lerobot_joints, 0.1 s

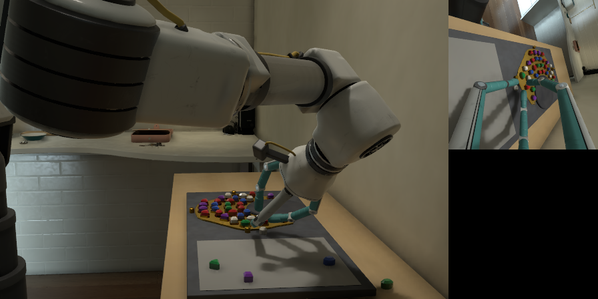R joints 68 35 -79 93 118 -68 -16, 487 46 46, -39 67 -63, 58 71 40, 21, tips 0 -18 200, 13 7 199, -14 10 199. Torso joints 336. Base. Camera 468 -741 301, -6 98 -17, 100 6 0
{"j1.pos": 67.8, "j2.pos": 35.1, "j3.pos": -78.8, "j4.pos": 92.9, "j5.pos": 117.8, "j6.pos": -68.4, "j7.pos": -15.9, "grip.pos": 12, "thumb_x.pos": 0.0, "thumb_y.pos": -18.4, "thumb_z.pos": 199.6, "index_x.pos": 12.9, "index_y.pos": 7.3, "index_z.pos": 199.1, "middle_x.pos": -14.3, "middle_y.pos": 9.6, "middle_z.pos": 199.3, "t1.pos": 335.7, "forward.pos": 0.0, "left.pos": 0.0, "turn_left.pos": 0.0}

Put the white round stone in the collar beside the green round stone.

{"j1.pos": 73.5, "j2.pos": 34.9, "j3.pos": -84.3, "j4.pos": 100.8, "j5.pos": 107.5, "j6.pos": -66.6, "j7.pos": -7.0, "grip.pos": 13, "thumb_x.pos": 0.0, "thumb_y.pos": -18.5, "thumb_z.pos": 199.7, "index_x.pos": 15.2, "index_y.pos": 8.6, "index_z.pos": 199.1, "middle_x.pos": -15.2, "middle_y.pos": 8.7, "middle_z.pos": 199.3, "t1.pos": 335.2, "forward.pos": 0.1, "left.pos": -0.1, "turn_left.pos": 0.0}
